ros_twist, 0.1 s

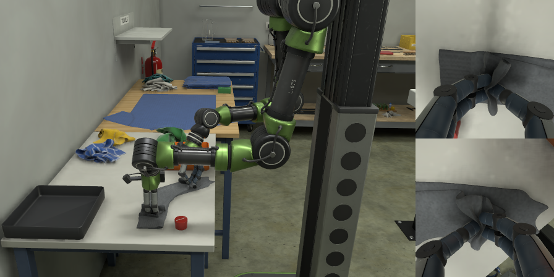R 379 -59 26, 0 1 -100, -74 -68 0, 0, tips 0 -15 144, 12 1 146, -12 2 145. L 495 148 26, 0 0 -100, 1 -100 0, 0, tips 0 13 143, 12 1 144, -12 0 144. Base. Camera 319 1194 686, 0 -93 -37, -100 -1 1

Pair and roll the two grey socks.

right_twist: {linear: {x: -0.001, y: -0.001, z: -0.004}, angular: {x: 0.00, y: 0.00, z: 0.00}}
right_gripper: {position: 0.000}
right_thumb: {thumb_x: 0.000, thumb_y: 0.000, thumb_z: 0.000}
right_index: {index_x: 0.000, index_y: 0.000, index_z: 0.000}
right_middle: {middle_x: 0.000, middle_y: 0.000, middle_z: 0.000}
left_twist: {linear: {x: 0.000, y: 0.000, z: 0.000}, angular: {x: 0.00, y: 0.00, z: 0.00}}
left_gripper: {position: 0.000}
left_thumb: {thumb_x: 0.000, thumb_y: 0.000, thumb_z: 0.000}
left_index: {index_x: 0.000, index_y: 0.000, index_z: 0.000}
left_middle: {middle_x: 0.000, middle_y: 0.000, middle_z: 0.000}
cmd_vel: {linear: {x: 0.000, y: 0.000}, angular: {z: 0.00}}
